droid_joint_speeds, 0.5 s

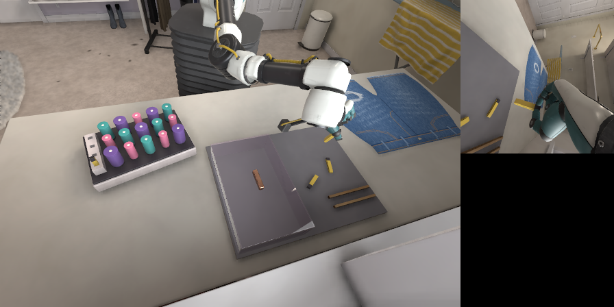R joints 44 67 62 106 -93 -122, 510 -577 174, 67 3 -74, -3 100 1, 2, tips 18 34 106, 19 57 108, 7 45 62, -10 43 56, -22 42 51. Torso joints 226. Base. Camera 264 -1056 621, -8 57 -82, 97 24 8

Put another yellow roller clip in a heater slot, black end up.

[0.00, -0.01, -0.02, 0.00, 0.01, -0.03, 1.00, 0.000, 0.000, 0.000, 0.000, 0.000, 0.000, 0.000, 0.000, 0.000, 0.000, 0.000, 0.000, 0.000, 0.000, 0.000, 0.000, 0.000, 0.000, 0.000]
